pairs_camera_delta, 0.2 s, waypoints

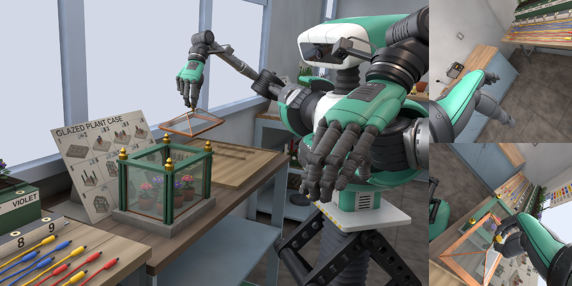R -70 -131 1288, -6 93 36, -31 32 -89, 14, tips 15 32 124, 24 61 126, 6 60 125, -10 43 56, -22 42 51. L 167 49 524, -4 97 26, 82 -12 57, 96, tips 15 12 123, 21 -106 124, 4 -106 125, -13 -107 122, -28 -104 102. Base. Camera 550, 5 -96 -26

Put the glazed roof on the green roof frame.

R: position x=-25 y=+13 z=-51 rotation rx=+1.0 ry=-1.9 rz=-0.1 grip=-14 thumb thumb_x=+1 thumb_y=+12 thumb_z=-3 index index_x=-1 index_y=-6 index_z=-2 middle middle_x=+1 middle_y=-4 middle_z=-1 ring ring_x=+0 ring_y=-1 ring_z=+1 little little_x=+1 little_y=+0 little_z=+0 | L: position x=+0 y=+0 z=+0 rotation rx=+0.1 ry=+0.0 rz=+0.1 | base forward=+0 left=+0 turn_left=+0.0
